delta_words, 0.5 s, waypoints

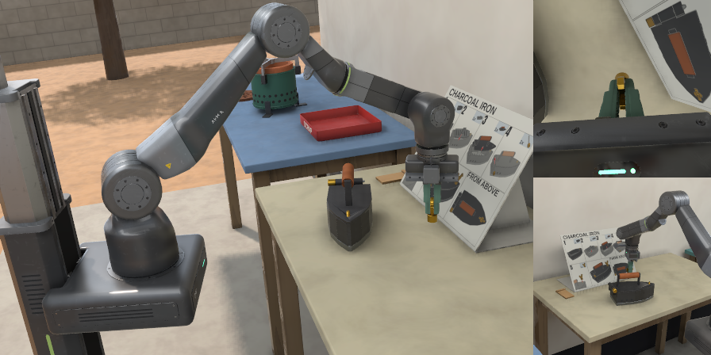R 315 595 1257, 0 100 0, 96 0 -29, 7. Camera 1469, -4 36 93, 99 10 0

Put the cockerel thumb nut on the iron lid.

R left 97 up 85 near 10 ccw 12 close 7
